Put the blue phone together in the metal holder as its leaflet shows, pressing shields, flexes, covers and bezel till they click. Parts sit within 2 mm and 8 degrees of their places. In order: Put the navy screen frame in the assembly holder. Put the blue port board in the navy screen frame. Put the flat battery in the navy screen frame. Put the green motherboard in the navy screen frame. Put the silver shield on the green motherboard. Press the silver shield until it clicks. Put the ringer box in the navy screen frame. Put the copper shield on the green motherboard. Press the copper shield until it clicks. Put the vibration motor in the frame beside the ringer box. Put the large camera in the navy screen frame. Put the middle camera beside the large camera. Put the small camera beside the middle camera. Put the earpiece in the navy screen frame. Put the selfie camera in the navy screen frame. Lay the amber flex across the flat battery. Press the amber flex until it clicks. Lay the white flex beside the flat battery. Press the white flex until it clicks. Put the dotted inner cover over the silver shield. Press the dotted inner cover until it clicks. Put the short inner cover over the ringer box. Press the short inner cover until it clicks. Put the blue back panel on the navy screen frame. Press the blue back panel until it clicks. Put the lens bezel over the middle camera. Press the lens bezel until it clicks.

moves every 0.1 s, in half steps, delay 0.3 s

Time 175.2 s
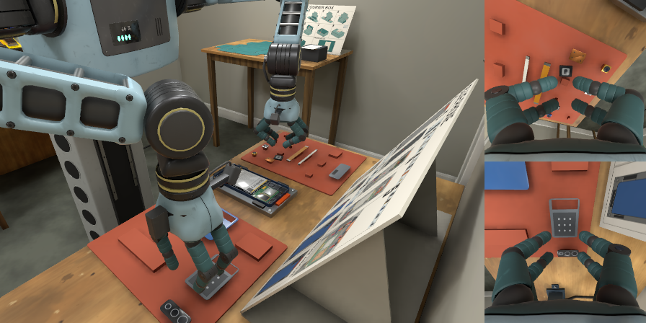C531 R483589327500600500575500434039t519472631i519527631m481527631r481472631e414507309 L525597429501600504406500534017t519517609i519483609m481483609r481517609e533503492

hold
hold
hold
hold
L498500499
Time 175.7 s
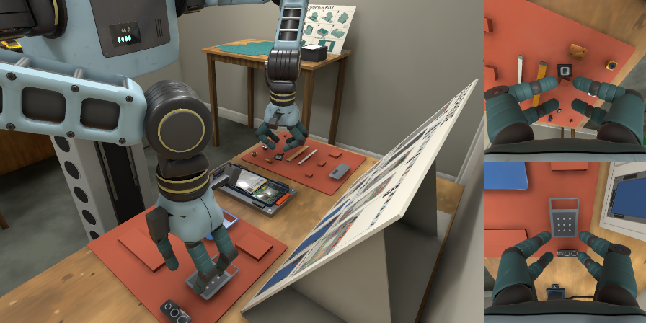C531 R483589327500600500575500434039t519472631i519527631m481527631r481472631e414507309 L526600430502600505407500537017t519517609i519483609m481483609r481517609e532505493

hold
L498500499
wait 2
L500510500498500499500
L500520500497500501500
L500530500
L498530499497500501500
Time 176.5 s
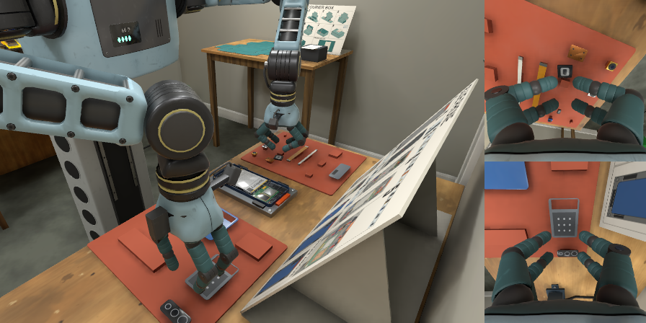C531 R483589327500600500575500434039t519472631i519527631m481527631r481472631e414507309 L526600430502600504407500537017t519517609i519483609m481483609r481517609e533506492

L497522501
L497512501
hold
L499502502
hold
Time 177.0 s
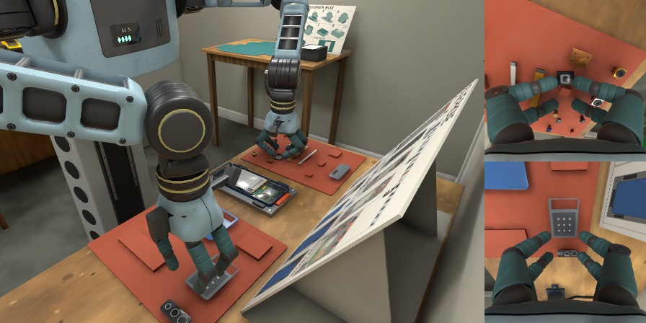C531 R483589327500600500575500434039t519472631i519527631m481527631r481472631e414507309 L525605430501600503407500537017t519517609i519483609m481483609r481517609e533508491

hold
Lt500495500i500505500m500505500r500495500
hold
Lt500497500i500505500m500505500r500495500
Lt500502500i500499500m500505500r500495500
Lm500505500r500495500
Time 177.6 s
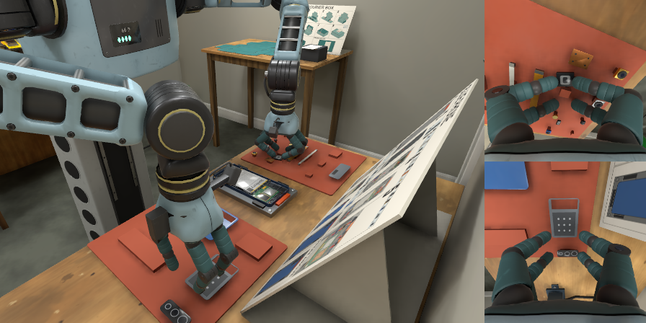C531 R483589327500600500575500434039t519472631i519527631m481527631r481472631e414507309 L525605430501600503407500537013t519514609i519485609m481486609r481514609e533508492

Lm500505500r500495500
Lm500505500r500495500
Lt500499500i500501500m500501500r500499500
Lt500498499i500504498m500502498r500498498
hold
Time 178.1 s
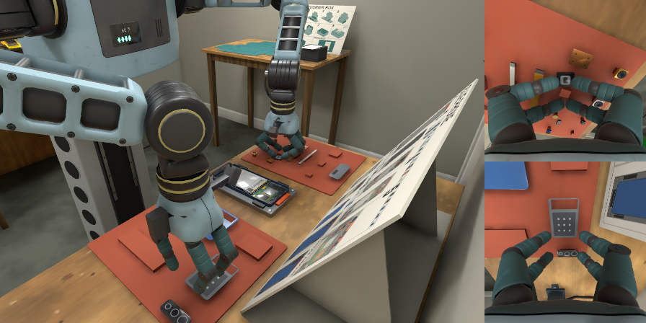C531 R483589327500600500575500434039t519472631i519527631m481527631r481472631e414507309 L526605430501600503407500537015t519516609i519485609m481492609r481508609e533508492

L499498502t500497499
L499492502i500503499m500502498
L499486502
L497480501r500498499
L497478501
L497482501
hold
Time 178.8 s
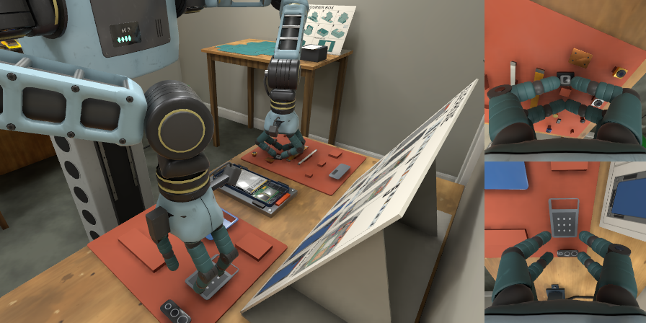C531 R483589327500600500575500434039t519472631i519527631m481527631r481472631e414507309 L526604430501600503407500537012t519514609i519486608m481493608r481507608e533508492

hold
hold
hold
L499482502
L495466497
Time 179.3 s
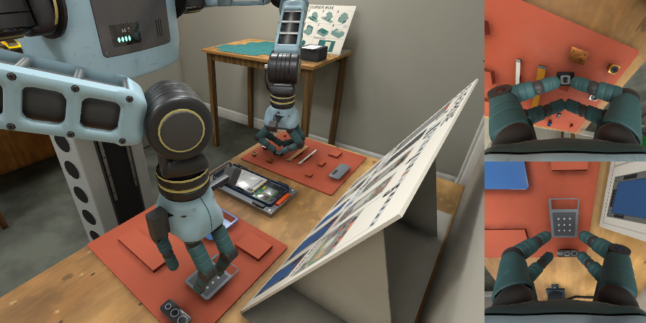C531 R483589327500600500575500434039t519472631i519527631m481527631r481472631e414507309 L525602430501600503407500537012t519514609i519486609m481493608r481506608e533507493

L475456484500506500500
L449456463500514500500
L420464440500522500500
L399476423500528500500
L385488415500530500500e501502381
L380498412500532500500e492508368
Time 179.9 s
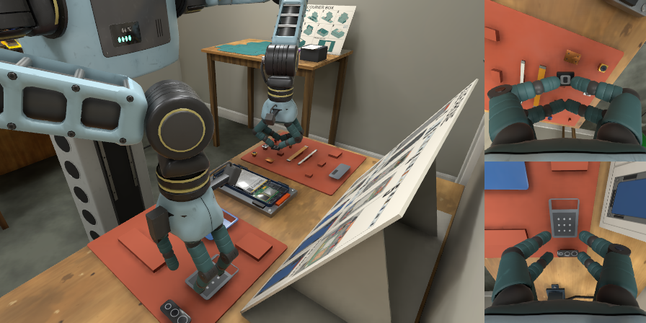C531 R483589327500600500575500434039t519472631i519527631m481527631r481472631e414507309 L523596427501600503408500539012t519514609i519486609m481493608r481506608e533504492

L386508419500532500500
L397516429499530502500
L426528450
L456536470497512501500
L479530488
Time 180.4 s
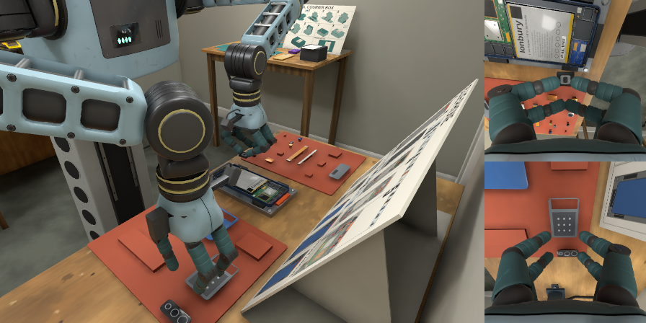C531 R483589327500600500575500434039t519472631i519527631m481527631r481472631e414508309 L502594411503600504418500557011t519514609i519486609m481493608r481506608e532505470

L492518498
L497508501
hold
hold
hold
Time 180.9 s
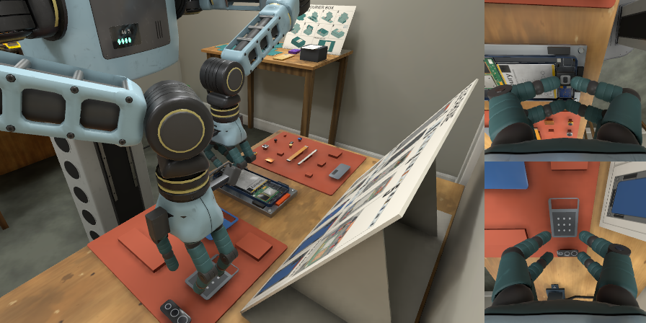C531 R483589327500600500575500434039t519472631i519527631m481527631r481472631e414508309 L492599404503600503423500564011t519514609i519486609m481493608r481506608e530509459

L498504504
L498508504
L498510504
L499510502
hold
hold
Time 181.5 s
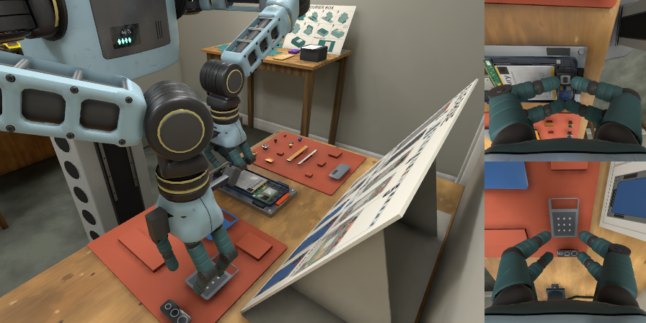C531 R483589327500600500575500434039t519472631i519527631m481527631r481472631e414508309 L492600404502600503423500564011t519514609i519486609m481493608r481506608e530510459

hold
hold
Lt500499499i500502499m500501499r500499499
Lt500500501i500501500m500500501r500500501
Lt500502500i500498500m500498500r500502500
Lt500504500i500496500m500496500r500504500
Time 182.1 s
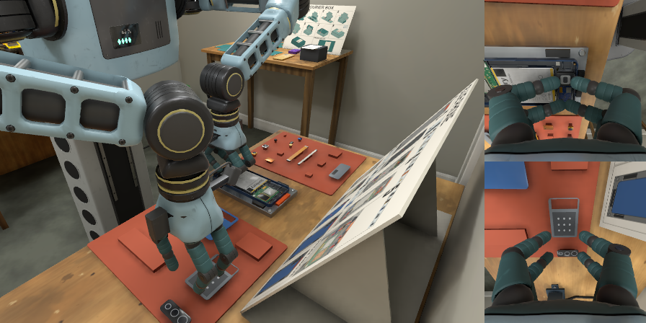C531 R483589327500600500575500434039t519472631i519527631m481527631r481472631e414508309 L492601404502600503423500564011t519514609i519486609m481493608r481506608e530510458

Lt500503500m500494500r500506500
Lt500501500i500499500m500493500r500508500
Lt500499500r500506500
hold
L499496502
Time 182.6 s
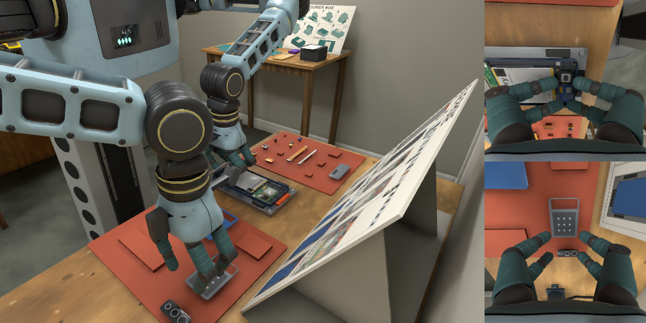C531 R483589327500600500575500434039t519472631i519527631m481527631r481472631e414508309 L492601404502600503423500564018t519517609i519483609m481488609r481512609e530510458

L499486502m500499500
L499476502
L499470502
L498474504
L499482502
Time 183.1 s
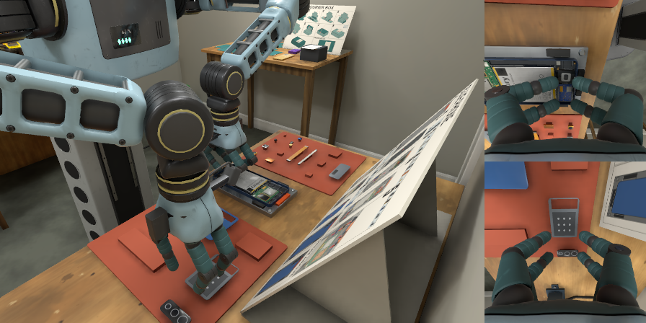C531 R483589327500600500575500434039t519472631i519527631m481527631r481472631e414508309 L492600404503600502423500564016t519516609i519484609m481485609r481516609e530510459

hold
L499496502
hold
hold
L499494493516528485500t500495500i500504500m500505500r500495500
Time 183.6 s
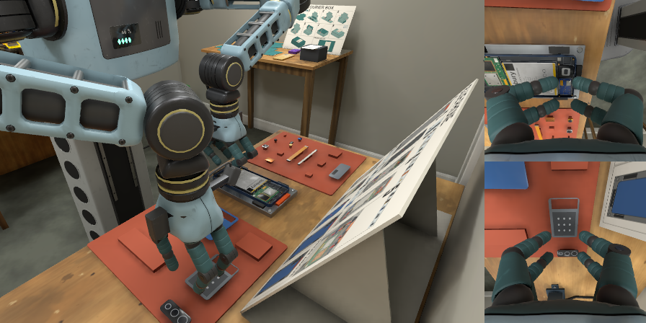C531 R483589327500600500575500434039t519472631i519527631m481527631r481472631e414508309 L492596404502600502423500564016t519516609i519484609m481484609r481516609e530508459

L501492483531556468500
L499494475538580452500i500504500
L498500472537586445500t500495500i500504500m500505500r500495500
L498502481527566457500t500495500i500504500m500505500r500495500
L498502490515538474500i500504500
L501500498t500496500i500504500m500505500r500495500
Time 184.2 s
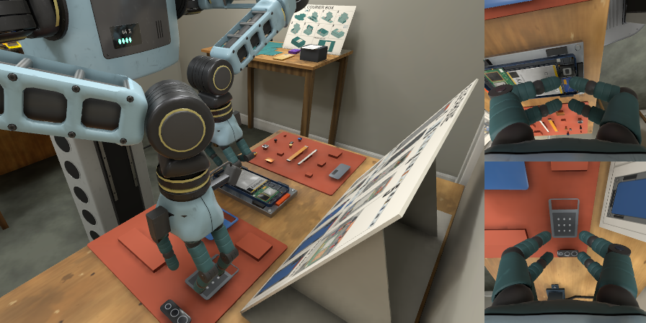C531 R483589327500600500575500434039t519472631i519527631m481527631r481472631e414508309 L493596402517598512440500580008t519511609i519487609m481488609r481512609e525506449

Li500504500
Lt500499500m500501500r500499500
Lt500498499i500503499m500503498r500497498
hold
L499508502499502497500i500502498
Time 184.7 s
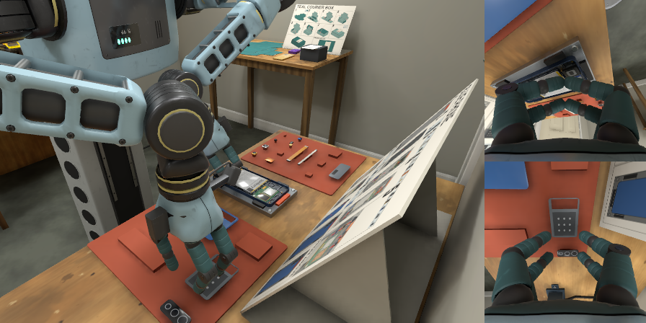C531 R483589327500600500575500434039t519472631i519527631m481527631r481472631e414508309 L493596400539591515465499594000t519506609i519492609m481494610r481506610e517505437

L498516504
L498520504
L499518502
hold
L499506502
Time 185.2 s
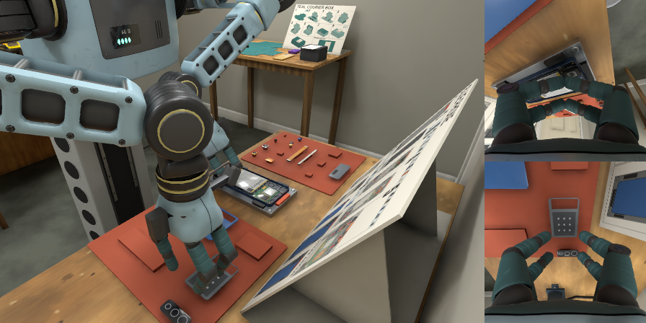C531 R483589327500600500575500434039t519472631i519527631m481527631r481472631e414508309 L493597400540591515466500594000t519505609i519493609m481494609r481506609e517505436

hold
Lt500499499
hold
Lm500502498r500498498
hold
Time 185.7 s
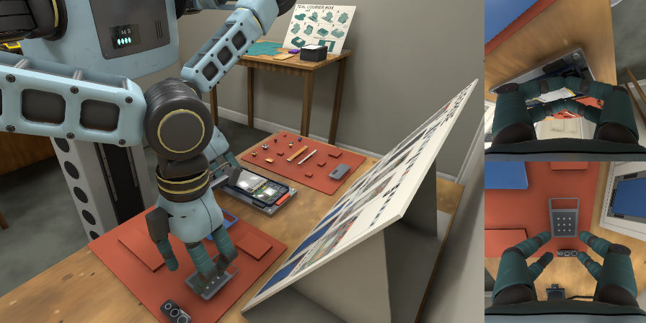C531 R483589327500600500575500434039t519472631i519527631m481527631r481472631e414508309 L493600400540590515466500594000t519505609i519493609m481494609r481506609e516507436

hold
L501498503499500502500
Lt500499499i500501499
hold
L498500504
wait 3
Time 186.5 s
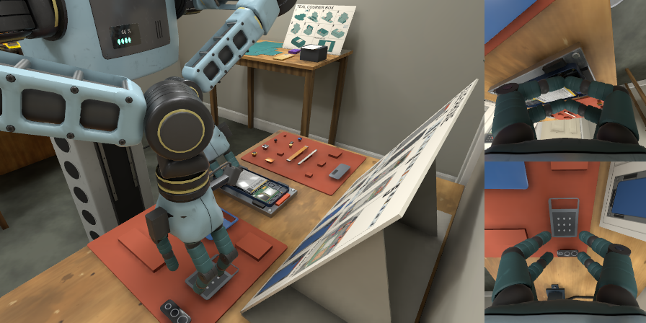C531 R483589327500600500575500434039t519472631i519527631m481527631r481472631e414508309 L493600400539591514466500594000t519505609i519492609m481494609r481506609e517506436

L501500503m500501498
L502500505r500499498
L504500506
Lm500502499r500499499
L502498505
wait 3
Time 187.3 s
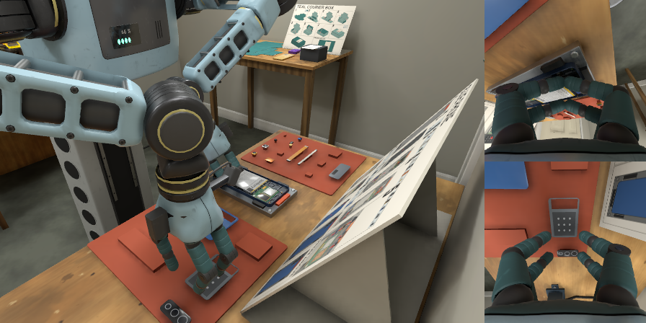C531 R483589327500600500575500434039t519472631i519527631m481527631r481472631e414508309 L494600400539591514466500594000t519505609i519492609m481493608r481507608e517506436

L499490502
L499480502
L499472502498498499500
L499470502r500498499
hold
hold
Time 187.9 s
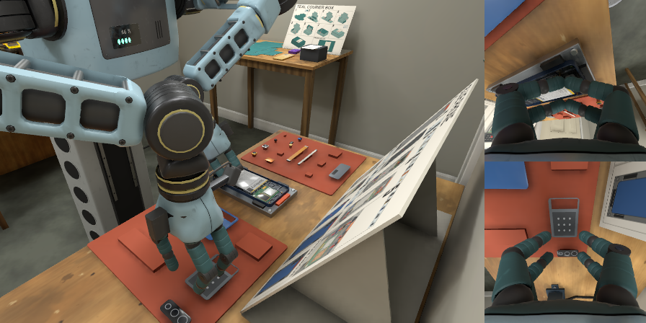C531 R483589327500600500575500434039t519472631i519527631m481527631r481472631e414508309 L494599400539591514466500594000t519505609i519492609m481493608r481507608e517506437

L501494503501500498500
hold
hold
hold
L504486506499498502500t500500499
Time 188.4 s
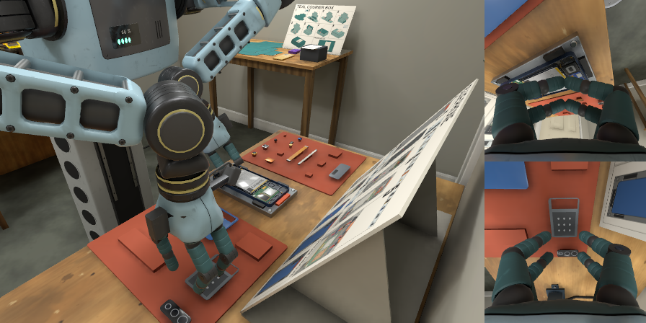C531 R483589327500600500575500434039t519472631i519527631m481527631r481472631e414508309 L494595400540591514465501594000t519505609i519492609m481493608r481507608e518503438

L513474515497494505500t500503500i500499500m500498500r500502500
L538474536493480514500t500508500i500493500m500492500r500508500
L567482560488464525500t500511500i500490500m500489500r500511500
L596496583481450535500
L611506597474442541500
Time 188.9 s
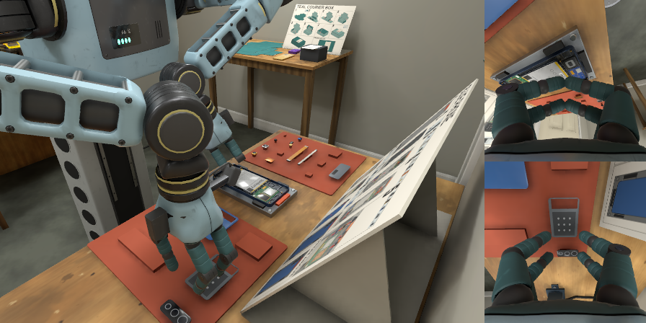C531 R483589326500600500575500434039t519472631i519527631m481527631r481472631e414508309 L495593401538591515464500593000t519507609i519492609m481493609r481507609e519502439

L611516601472440540500e551506710
L599524594473444534500e525514685
L571532569480460524500i500501500m500500501r500500501
L542538542488476512500i500501500m500501500
L519532520r500499500
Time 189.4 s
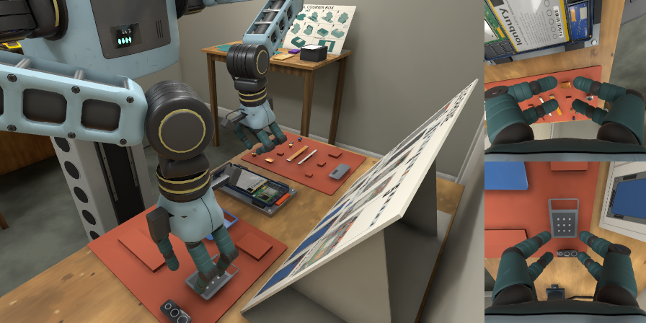C531 R484589327500600500575500434039t519472631i519527631m481527631r481472631e414508309 L514593417511599509434500575019t519517609i519482609m481482609r481518609e532500470

hold
hold
hold
hold
L499510502500498500500
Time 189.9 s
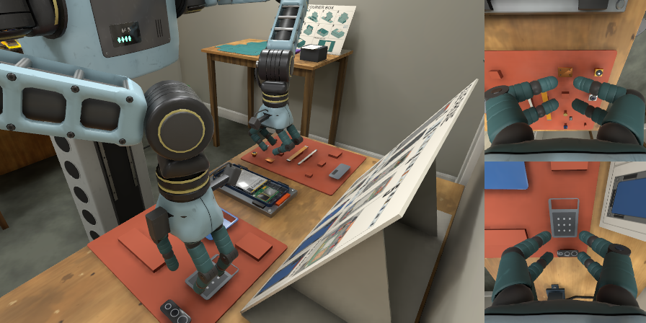C531 R483589327500600500575500434039t519472631i519527631m481527631r481472631e414507309 L521599424502600503424500565018t519517609i519483609m481483609r481517609e533504486

L499520502
L499528502
L499530502498498499500
L499522502
hold
hold
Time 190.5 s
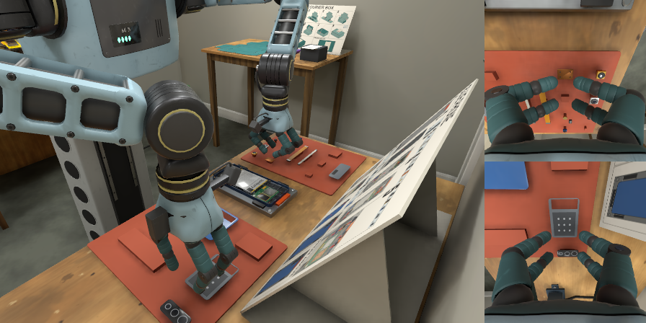C531 R483589327500600500575500434039t519472631i519527631m481527631r481472631e414507309 L521602424502600503424500565018t519517609i519483609m481483609r481517609e533506485

hold
hold
Lt500495500i500505500m500505500r500495500
hold
Lr500495500
Lt500501500i500499500m500505500r500495500
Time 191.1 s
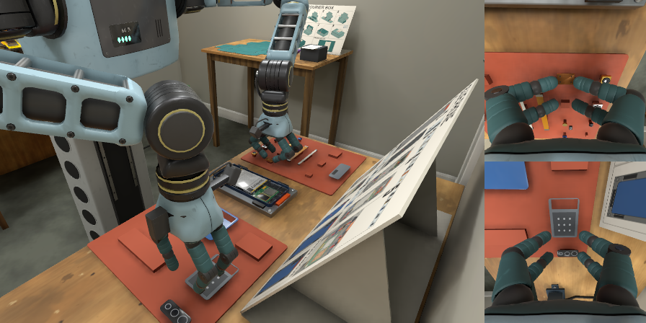C531 R483589327500600500575500434039t519472631i519527631m481527631r481472631e414507309 L521604424502600502423500564018t519517609i519483609m481483609r481517609e533507485

Lt500502500m500505500r500495500
Lm500505500r500495500
Lm500505500r500495500
Lm500503500r500497500
Lt500498499i500503499m500501498r500499498
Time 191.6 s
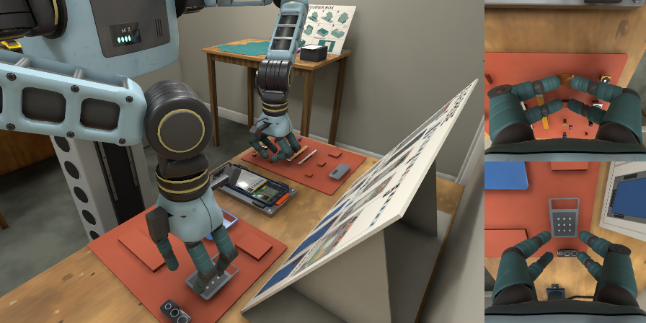C531 R483589327500600500575500434039t519472631i519527631m481527631r481472631e414507309 L521604424502600502423500564013t519515609i519486609m481491609r481509609e533507485

Lt500497499i500504499m500502498r500498498
L499496502
L499490502i500503499
L499482502t500498499
L499476502
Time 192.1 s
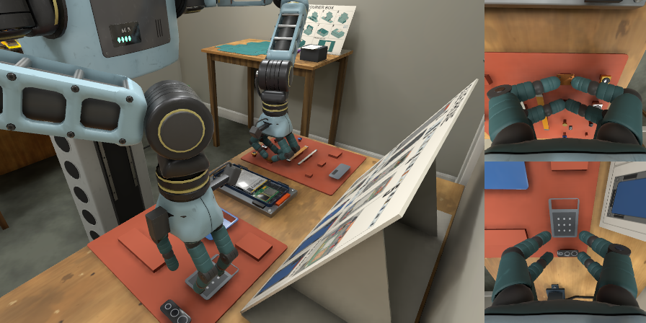C531 R483589327500600500575500434039t519472631i519527631m481527631r481472631e414507309 L521604424502600502423500564012t519514608i519487608m481493608r481507608e533507485

L499478502
hold
hold
hold
hold
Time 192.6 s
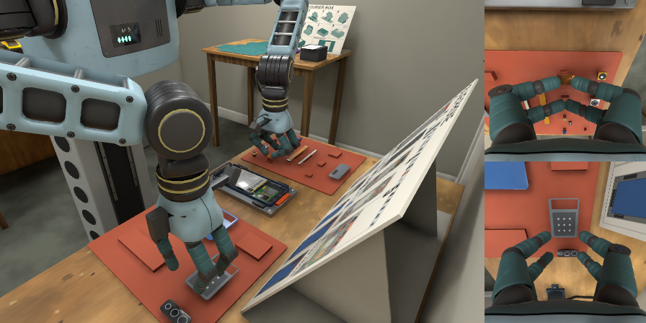C531 R483589327500600500575500434039t519472631i519527631m481527631r481472631e414507309 L521601424502600502423500564011t519514609i519487609m481493608r481507608e533505486

L499480497
L496464485
L490458447
L484466404
L476478365
L471490342e482518352
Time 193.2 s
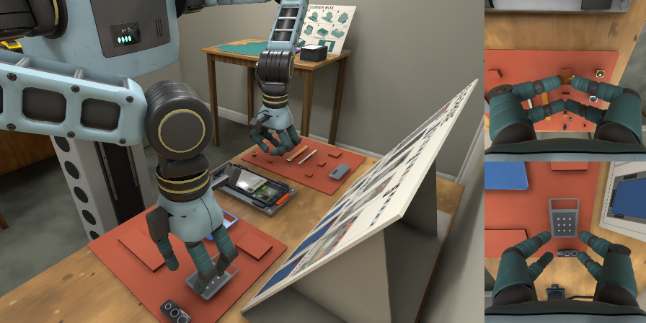C531 R483589327500600500575500434039t519472631i519527631m481527631r481472631e414507309 L521598423502600502423500564011t519514609i519487609m481493608r481507608e533504486

L469500337499500502500e470526353
L471510347e460534359
L477528385
L485538429
L491534467
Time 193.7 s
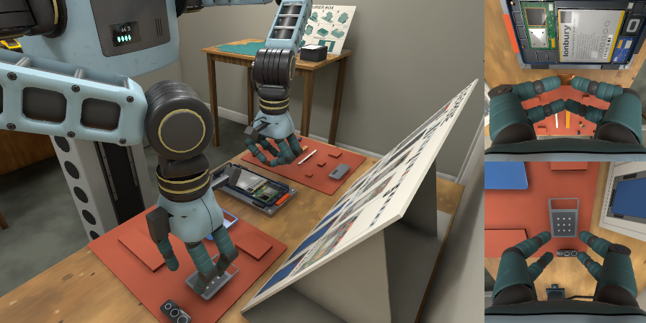C531 R483589326500600500575500434039t519472631i519527631m481527631r481472631e414507309 L517594399502600504423499564011t519514609i519487609m481493608r481507608e531505464

hold
hold
hold
hold
hold
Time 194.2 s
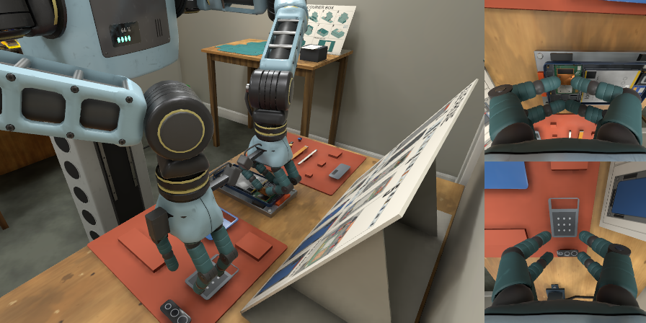C531 R483589327500600500575500434039t519472631i519527631m481527631r481472631e414507309 L514600384501600503423499564011t519514609i519487609m481493608r481507608e526511450

L499504502
L499508502498502499500
L499510502
L499510502
hold
hold
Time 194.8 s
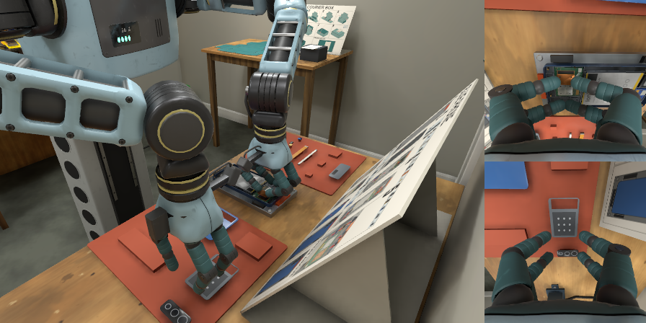C531 R483589327500600500575500434039t519472631i519527631m481527631r481472631e414507309 L514601384502600503423500564011t519514609i519487609m481493608r481507608e526512450

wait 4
L500500504
hold
hold
hold
L499498502
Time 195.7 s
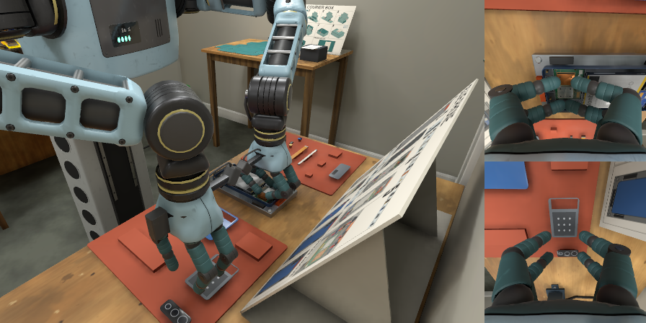C531 R483589327500600500575500434039t519472631i519527631m481527631r481472631e414507309 L514602383502600502424500565011t519514609i519487609m481493608r481507608e526513450

Lt500499500i500501500m500501500r500499500
Lt500501500i500499500m500499500r500501500
Lt500504500i500497500m500497500r500503500
Lt500505500i500496500m500496500r500504500
Lt500501500i500498500m500492500r500508500
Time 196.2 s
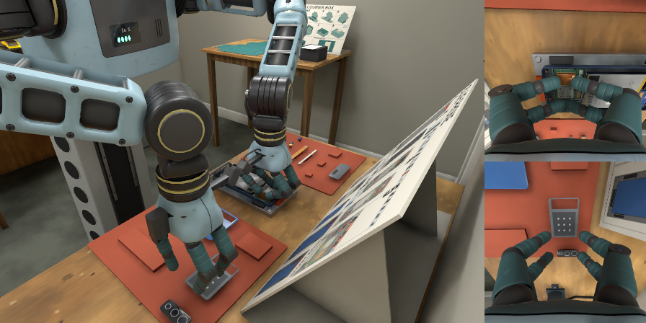C531 R483589327500600500575500434039t519472631i519527631m481527631r481472631e414507309 L514602384502600502424500565012t519514609i519486609m481493609r481507609e526513450

Li500499500m500493500r500508500
hold
Lm500497500
L498494504
L500490504
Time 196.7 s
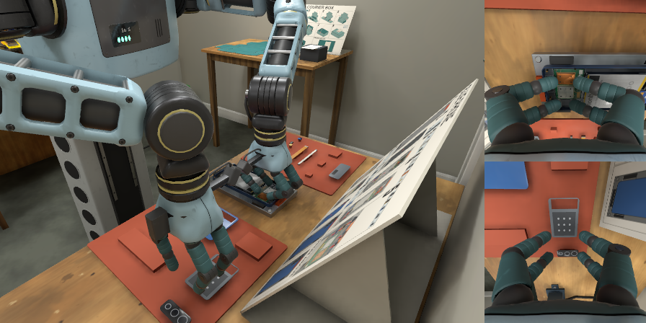C531 R483589327500600500575500434039t519472631i519527631m481527631r481472631e414507309 L514602384502600502424500565017t519516609i519484609m481485609r481515609e526513450

hold
hold
L499496502
hold
hold
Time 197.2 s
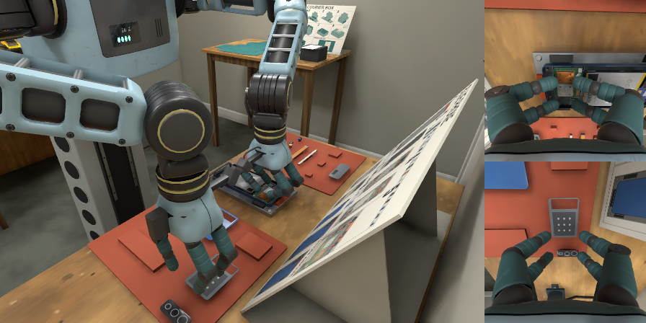C531 R483589327500600500575500434039t519472631i519527631m481527631r481472631e414507309 L514601384502600502424500565017t519516609i519484609m481484609r481517609e526512450

hold
L502496505511500490500t500495500i500505500m500505500r500496500
L503494508519500483500
L502494505519500483500t500495500i500505500r500496500
L500496504t500495500i500505500m500505500r500496500
Lt500495500i500505500m500505500r500496500
Lt500495500i500505500r500496500
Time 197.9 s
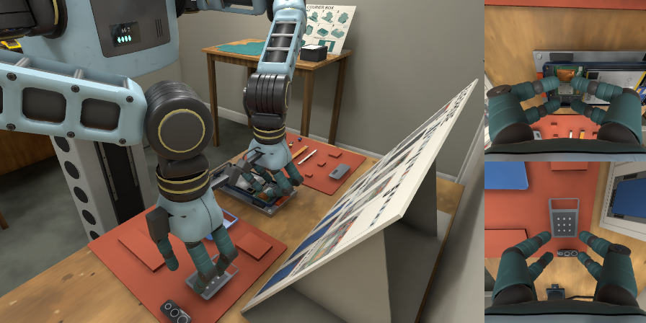C531 R483589327500600500575500434039t519472631i519527631m481527631r481472631e414507309 L515601384506600506424500565010t519513609i519486609m481487609r481514609e525511448

L498504504t500495500i500505500m500505500r500496500
L499508502i500504500m500504500r500496500
L499512502t500498500r500496501
L499514502t500499499i500502498m500501500r500499500
L498516504t500497498i500504497m500502498r500498498
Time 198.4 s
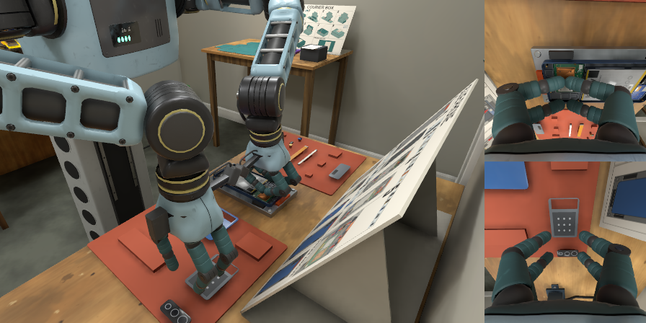C531 R483589327500600500575500434039t519472631i519527631m481527631r481472631e414507309 L515601385510599512424500565000t519506609i519493610m481493609r481509609e523511445

L498518504t500495497i500508495m500506495r500494495
Lt500493495i500511492m500510492r500490492
Lt500492495i500512492m500511491r500489491
Lt500493496r500490492
hold
